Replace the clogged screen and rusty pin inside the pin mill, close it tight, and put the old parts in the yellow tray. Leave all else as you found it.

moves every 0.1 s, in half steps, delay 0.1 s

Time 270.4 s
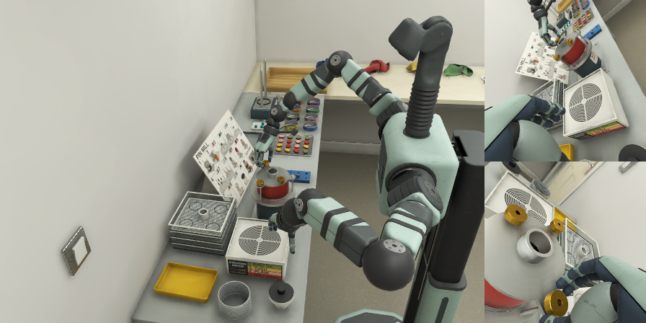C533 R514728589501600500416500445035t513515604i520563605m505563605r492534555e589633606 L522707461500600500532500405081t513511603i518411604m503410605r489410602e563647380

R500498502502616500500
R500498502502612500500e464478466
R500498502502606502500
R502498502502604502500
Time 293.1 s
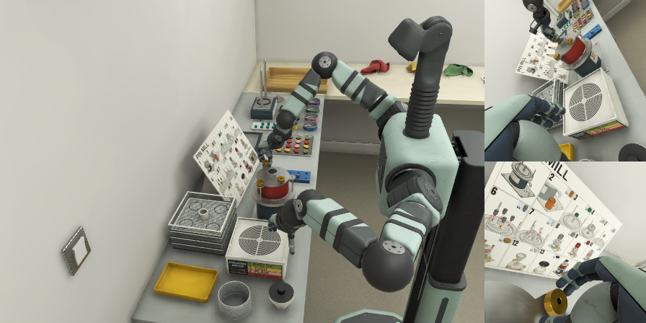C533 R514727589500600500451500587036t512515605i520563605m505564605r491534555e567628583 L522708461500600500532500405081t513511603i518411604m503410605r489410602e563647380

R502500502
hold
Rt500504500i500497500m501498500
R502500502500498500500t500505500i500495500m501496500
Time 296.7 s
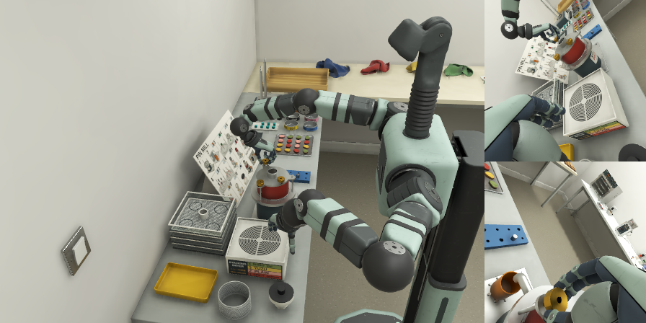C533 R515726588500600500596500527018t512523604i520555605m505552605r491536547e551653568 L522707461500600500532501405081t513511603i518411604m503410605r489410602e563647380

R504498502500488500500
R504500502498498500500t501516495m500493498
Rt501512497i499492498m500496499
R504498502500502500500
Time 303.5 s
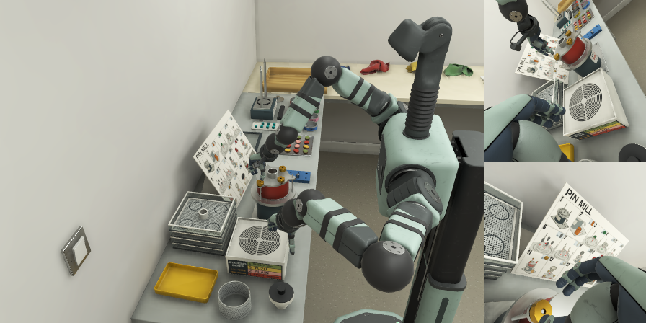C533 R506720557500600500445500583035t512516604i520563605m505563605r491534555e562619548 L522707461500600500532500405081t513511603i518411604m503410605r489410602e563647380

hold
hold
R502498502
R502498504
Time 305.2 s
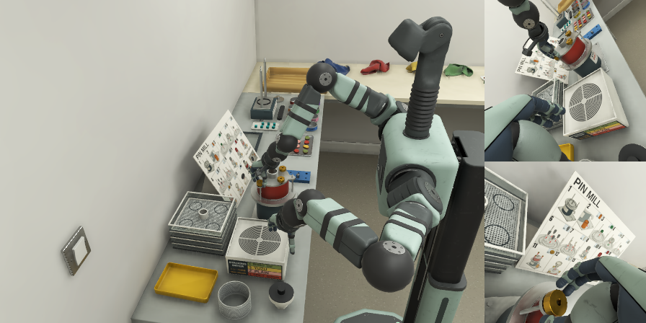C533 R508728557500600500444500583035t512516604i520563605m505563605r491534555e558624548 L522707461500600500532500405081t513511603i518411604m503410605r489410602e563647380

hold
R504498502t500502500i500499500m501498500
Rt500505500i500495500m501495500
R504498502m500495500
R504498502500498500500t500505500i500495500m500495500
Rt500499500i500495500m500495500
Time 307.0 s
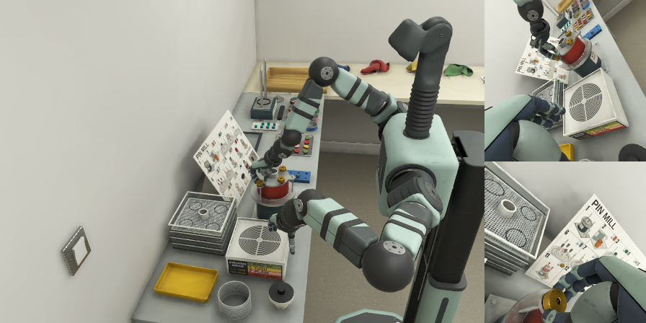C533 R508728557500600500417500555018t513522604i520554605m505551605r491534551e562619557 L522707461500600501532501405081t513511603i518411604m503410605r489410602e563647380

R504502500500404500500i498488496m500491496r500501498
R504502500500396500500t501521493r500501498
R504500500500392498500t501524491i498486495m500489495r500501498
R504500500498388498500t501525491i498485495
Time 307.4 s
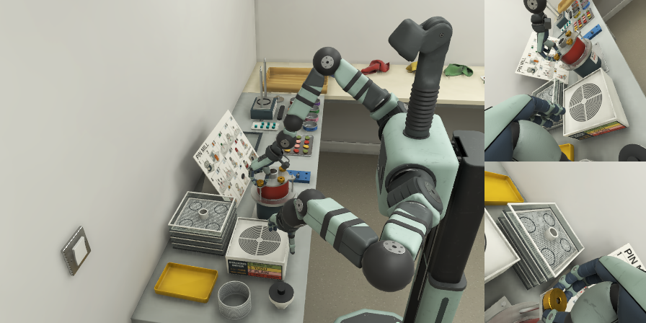C533 R507728557500600500400500490018t513522604i519554605m505551605r491535549e568620575 L522707461500600500532500405081t513511603i518411604m503410605r489410602e563647380

R504502500498384500500r500501499
R504500500500382500500r500501499
R504500502500380500500
R504500502500380498500
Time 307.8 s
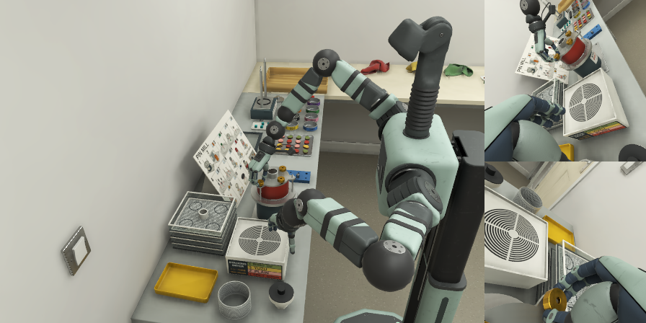C533 R507728557500600500440500420018t513522604i519554605m505552605r491536547e566629582 L522707461500600500532500405081t513511603i518411604m503410605r489410602e563647380

R504500504500380498500
R504500504502382500500
R504500504502382500500
R505500506502382498500t500523491i498484494m500488494
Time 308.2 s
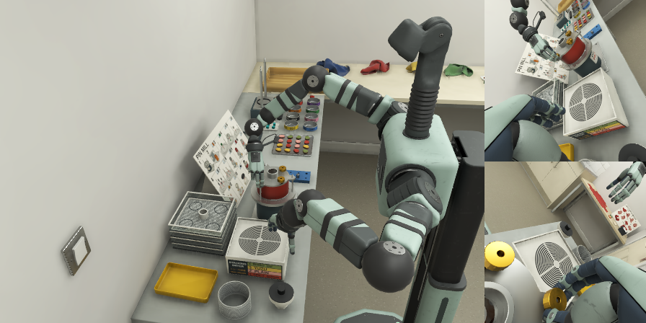C533 R507728557499600500521500402018t513523604i519555606m505552605r491536547e557644578 L522708461500600500532501405081t513511603i518411604m503410605r489410602e563647380

R505500506502382498500e463590456
R503498506502382500500
R503498506502382500500
R503498506502382500500e478528428
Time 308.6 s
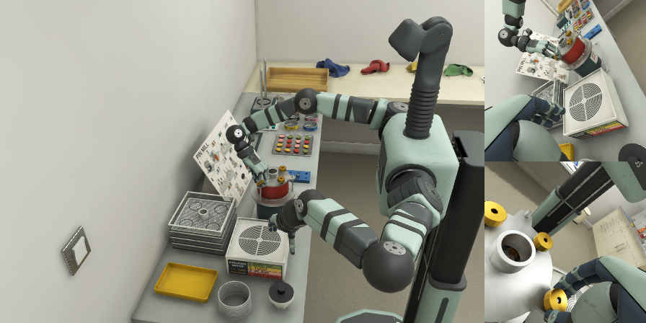C533 R508728557500600499588500452018t511523604i519555606m506553605r491536547e550659567 L522707461500600501532501405081t513511603i518411604m503410605r489410602e563647380

R501498506502384500500e484502427
R501496506502398500500
R500496504502424500500
R500498504502454500500t506523492m499486494
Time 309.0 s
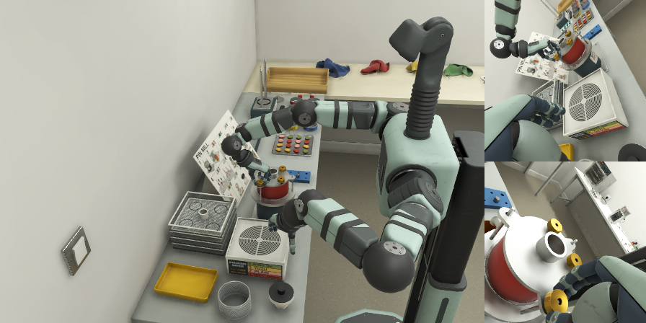C533 R508728557500600499596500527018t509523604i519554605m506553605r491536547e548659555 L522707461500600501532501405081t513511603i518411604m503410605r489410602e563647380

hold
R500496504502496502500
hold
hold
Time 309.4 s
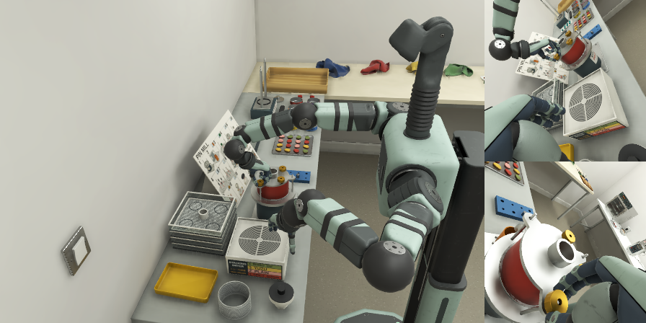C533 R508728557501600500591500541018t509522604i519553605m505553605r491536547e547659554 L522707461500600500532501405081t513511603i518411604m503410605r489410602e563647380

R500498502t503513497i500493498m500493498
R502498500500504502500t499500500i500499500m500499500
R502498500500506502500t500499500i500501500m500501500
R502498500500508500500
R502498498502516500500t501500500i499501500
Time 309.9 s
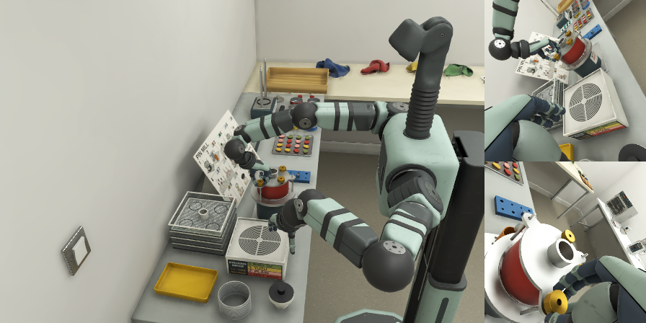C533 R508728557501600499592500538022t508520604i519555605m505555606r491536547e548659554 L522707461500600500532500405081t513511603i518411604m503410605r489410602e563647380

R502498498500530502500t501499500m500501500
R504498498500564502500t501495500i500505500m500504500
R504500498500598502500t502494500i500508499m500509499r500499504
R504500500500614500500t502496500i501508499m500508499
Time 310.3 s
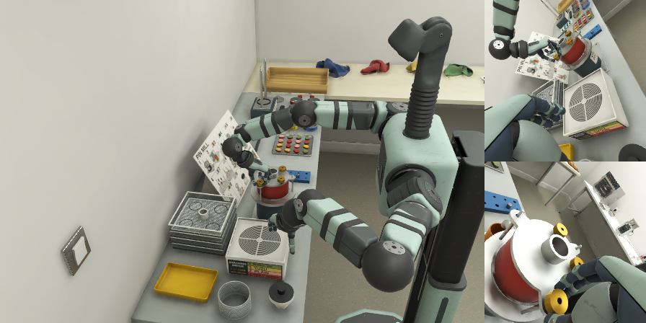C533 R508728556500600500600500506028t509518604i519559606m505558606r491536547e548657560 L522707461500600500532500405081t513511603i518411604m503410605r489410602e563647380

R502500502500616502500t502499501i501504500m500504500r500499504
R502498502500616502500t502500500i501500500r500499504
R502498502498616502500m500499500r500499504
R502498500498616502500t501500500i500499500
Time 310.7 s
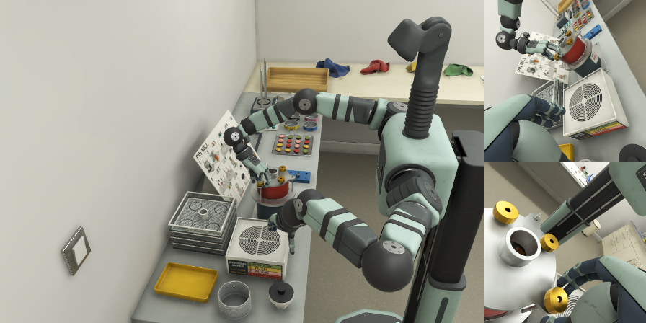C533 R507728556500600500563500422036t512515604i520564605m505564605r491534553e554648574 L522707461500600500532500405081t513511603i518411604m503410605r489410602e563647380

R502498500500616500500r500500502
R502498500500616500500
R502500502500616502500
R502500502500616502500
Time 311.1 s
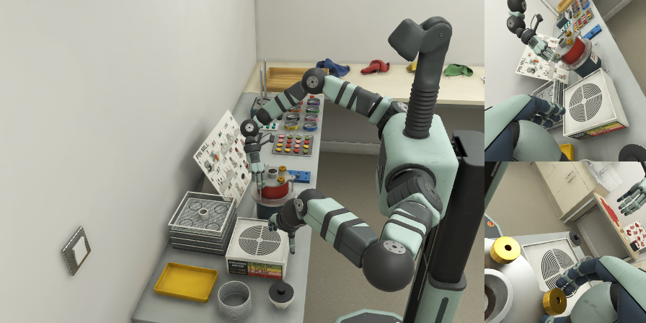C533 R507728557501600500483501401036t512515604i520563605m505564605r491534555e564635584 L522707461500600500532500405081t513511603i518411604m503410605r489410602e563647380

R502500502500616502500e545458529
R502500502500616502500
R502500502500616502500
R502500502500614502500
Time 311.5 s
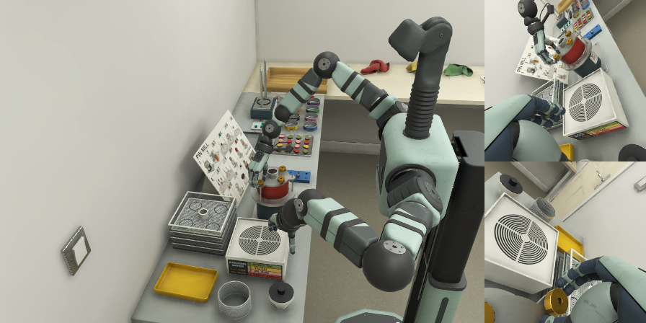C533 R508728557501600500421501438036t512515604i520563605m505564605r491534555e571626587 L522707461500600500532500405081t513511603i518411604m503410605r489410602e563647380

R500498500502612500500
R500498500502608500500
R500496502502606502500
R502496502502606502500
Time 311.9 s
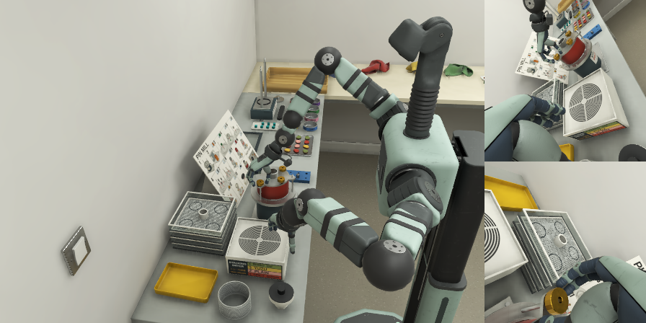C533 R508728557501600500401501513036t512515604i520563605m505564605r491534555e566621573 L522707461500600500532500405081t513511603i518411604m503410605r489410602e563647380

R502496502502610502500
R504498502500598502500e459528420
R504500502500576502500
R504500502500548500500
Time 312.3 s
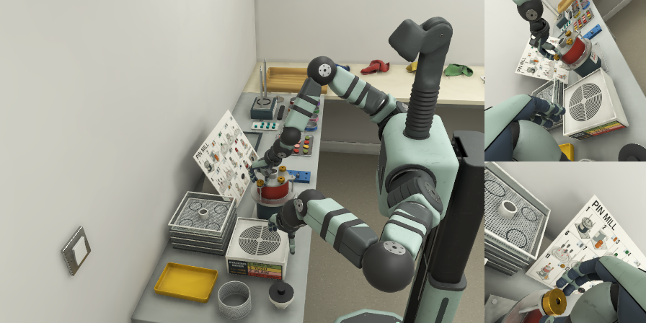C533 R508728557500600500433500574036t512515604i520563605m505564605r491534555e558625556 L522707461500600501532501405081t513511603i518411604m503410605r489410602e563647380

R504500502500522500500
hold
hold
hold
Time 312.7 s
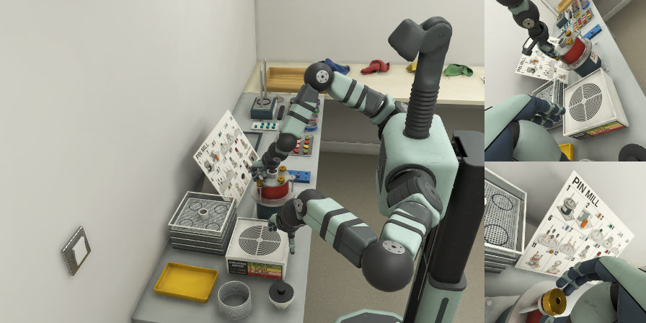C533 R508728557500600500445500584036t512515604i520563605m505564605r491534555e558626554 L522707461500600500532500405081t513511603i518411604m503410605r489410602e563647380

Rt500503500i500497500m500497500
R500500502500498500500t500505500i500495500m500495500
hold
R502500502500498500500t500504500i500496500m500495500
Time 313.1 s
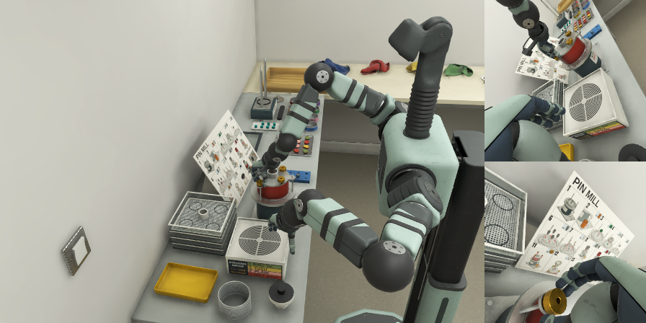C533 R508728557500600500444500583028t512519604i520559605m505559605r491534555e557626554 L522707461500600500532500405081t513511603i518411604m503410605r489410602e563647380

Rt500504500i500496500m500495500
R504498502500498500500t500499500i500496500m500495500
R502498502500496500500i500496500m500495500
R502498504500494500500i500501500m500495500
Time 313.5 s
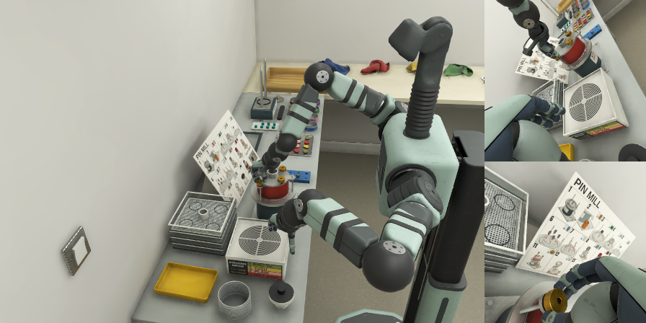C533 R508728557500600500443500582023t512520605i520556605m505555605r491534555e558626555 L522707461500600500532500405081t513511603i518411604m503410605r489410602e563647380

R502498502500486500500t500502500i500499500m500499500
R502500500500472500500t501510498i499496499m500498498r500500499
R502500500498438500500t501513497i499494498m500496497r500500497
R502500502498408500500m500496498
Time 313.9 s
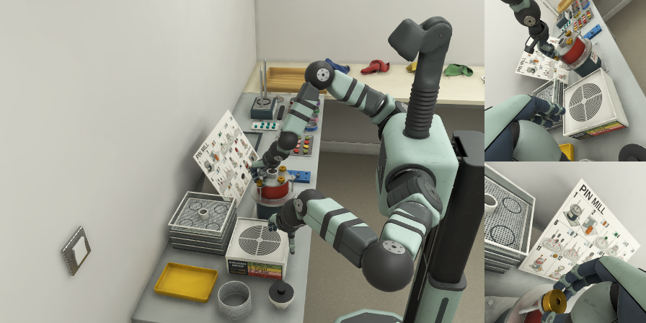C533 R508728557501600500431500572020t513521604i520555605m505553605r491534555e560623559 L522707461500600500532500405081t513511603i518411604m503410605r489410602e563647380

R500500502498396500500t501512497i499494498m500495498
R500500500500396500500t501512497i499493498m500494498r500500498
R500500498500394500500t501513497r500500498
R500500498498392500500t501515496i499492498m500494498r500500498
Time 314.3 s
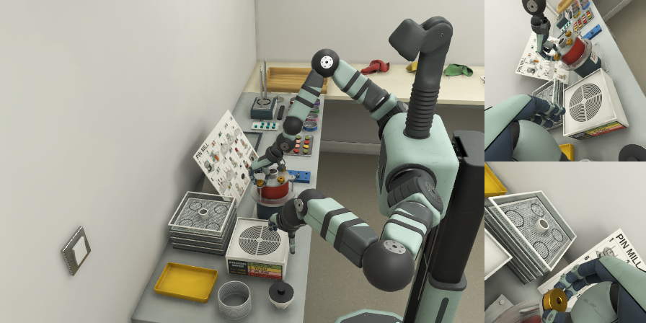C533 R508728557500600500400500508019t513522604i520555605m505552604r491534552e568622579 L522707461500600500532500405081t513511603i518411604m503410605r489410602e563647380

R502500498498390500500t501517495i499491498m500493497r500500498
R502500496498386500500t501519494r500501498
R502500496500382500500r500501498
R502498496500382500500i499491497r500501498
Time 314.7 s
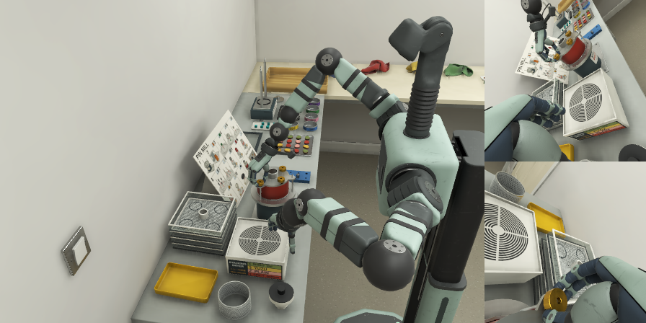C533 R507728557501600500424500434019t513522604i520554605m505552604r491535549e570628587 L522707461500600500532500405081t513511603i518411604m503410605r489410602e563647380

R502498498498382500500
R504498498498382500500
R504498498500382500500
R504498498500384500500
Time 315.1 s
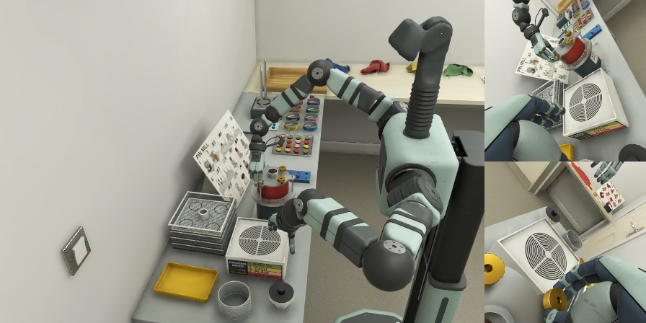C533 R507728557500600500500500400018t513523604i520555605m505552604r491535548e560639581 L522707461500600500532500405081t513511603i518411604m503410605r489410602e563647380

R506498499500384500500t500517495i498490497r500501499
R506498499500384500500
R506498501502384500500e465562433
R504498502502384500500t500515495i499491497
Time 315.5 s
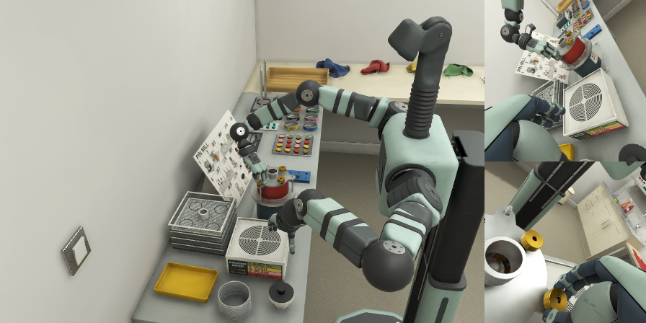C533 R508728556500600500575500433018t513523604i520555605m505552605r491536547e551653570 L522707461500600500532500405081t513511603i518411604m503410605r489410602e563647380

R504496502502384498500t500517495i499489497
R504496504500384498500m500492497
R504496504500396500500
R502496504500422500500
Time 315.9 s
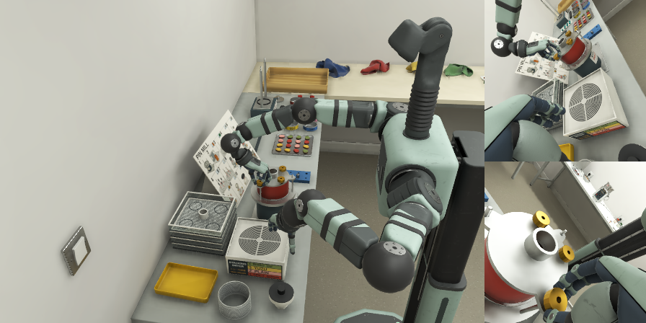C533 R508728556500600499599500511018t512523604i520555605m505553605r491536547e548658557 L522707461500600500532500405081t513511603i518411604m503410605r489410602e563647380

R502496504502452500500
hold
R502498504500496502500
hold
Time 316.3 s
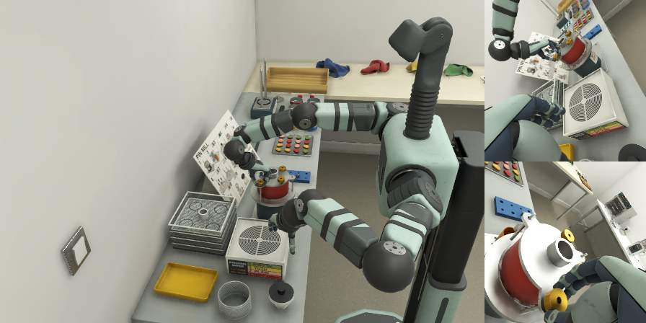C533 R508728556501600500591499541018t511523604i520555605m505553605r491536547e547659553 L522707461500600500532500405081t513511603i518411604m503410605r489410602e563647380

Rt504516495m499491496
hold
R504500502500500500500
hold
hold
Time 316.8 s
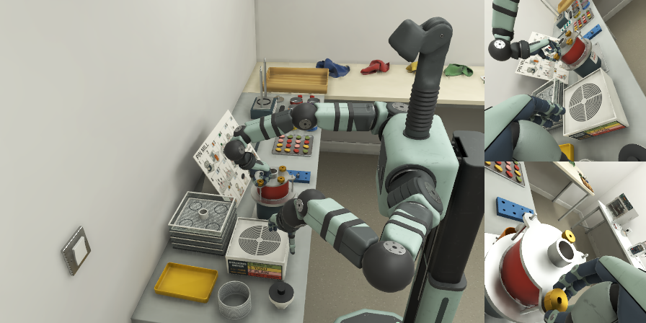C533 R508728556501600500591499542018t511523604i520555605m505553605r491536547e547659553 L522707461500600500532500405081t513511603i518411604m503410605r489410602e563647380

hold
R504498502500500500500
hold
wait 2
R504498502500504502500t503513497i499492498m500494498
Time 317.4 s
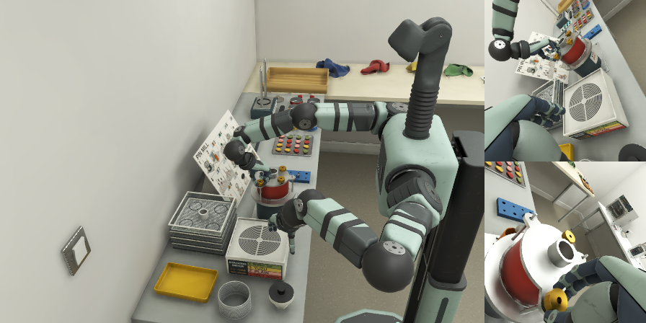C533 R508728556501600500591499542018t511523604i520555605m505553605r491536547e547659553 L522707461500600500532500405081t513511603i518411604m503410605r489410602e563647380

R502496502498506502500t501504499i499497499m500498499
R502496502498508502500t500499500i500501500m500501500
R502498502500508500500
R504498502500514500500t500499500
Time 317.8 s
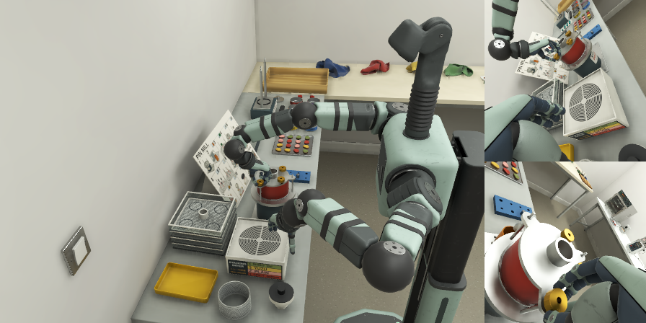C533 R508728556500600500593500537022t511521604i521557606m505555605r491536547e548658554 L522707461500600500532500405081t513511603i518411604m503410605r489410602e563647380

R504498502500528500500i500501500m500500499
R504498500500564502500t500497500i500503500m500502500
R504500500500598502500t501494500i499507500m500508500r500499502
R504500502500614502500m500508500r500499504
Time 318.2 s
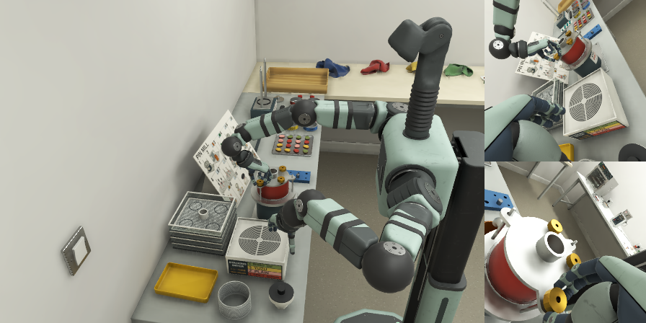C533 R508728556500600500599500485031t511517604i520561606m505560605r491536548e549657560 L522708461500600501532501405081t513511603i518411604m503410605r489410602e563647380

R502500502498616500500t501497500i500503500r500500505
R502498502498616500500m501502500r500499505
R502498500500616502500r500499504
R502498500500616502500r500499503
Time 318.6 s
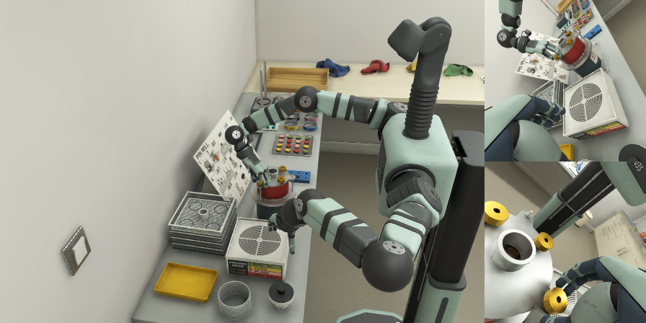C533 R507728556500600500563500422035t512516604i520563606m505564605r491534553e554648574 L522707461500600500532500405081t513511603i518411604m503410605r489410602e563647380

R502500500500616502500
R502500502498616500500t501500500
R502500502498616500500r500500501
R500500502500616502500
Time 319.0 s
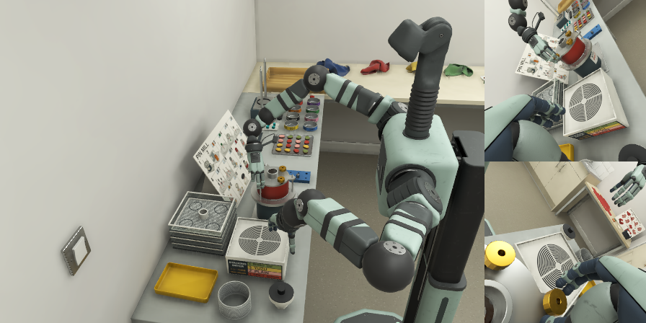C533 R507728556501600500483500401035t513515604i520563606m506564605r491534555e564635584 L522707461500600500532500405081t513511603i518411604m503410605r489410602e563647380

R500500502502616502500
R502498502500616502500
R502498500500616502500e520468498
R502498502500614500500
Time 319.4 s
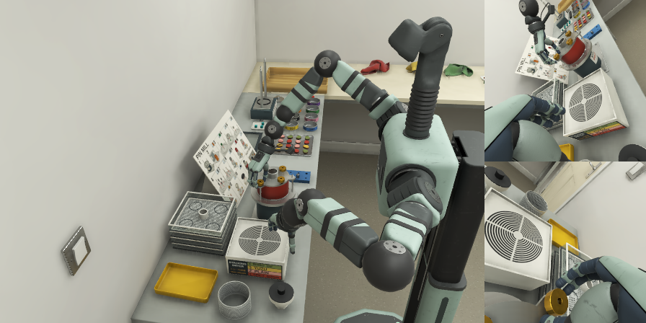C533 R507728557501600500415500447035t513515604i520563606m506564605r491534555e571626587 L522707461500600500532500405081t513511603i518411604m503410605r489410602e563647380

R502500504502612500500
R502500504502608502500
R500496502502606502500
R500496500502606502500
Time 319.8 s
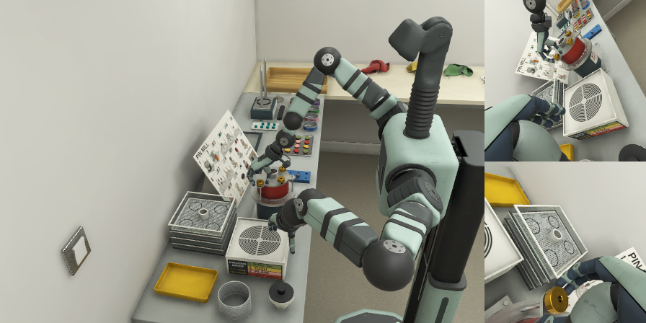C533 R508728558501600500402501522035t513515604i520563606m506564605r491534555e566621573 L522707461500600500532500405081t513511603i518411604m503410605r489410602e563647380

R502496500502610502500
R504498500500598502500
R504498502500576502500
R504500504500548500500
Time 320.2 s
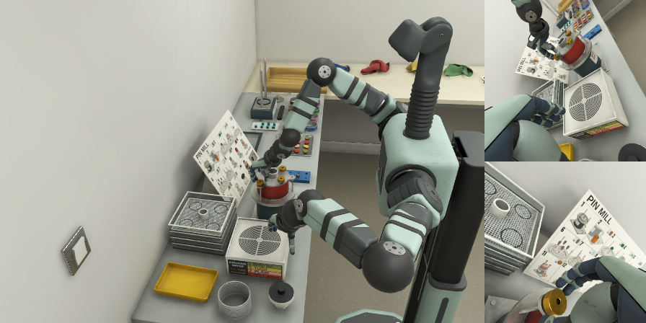C533 R508728557500600500441500580035t513515604i520563606m506564605r491534555e559624556 L522708461500600500532500405081t513511603i518411604m503410605r489410602e563647380

hold
hold
R502500500500500500500
hold
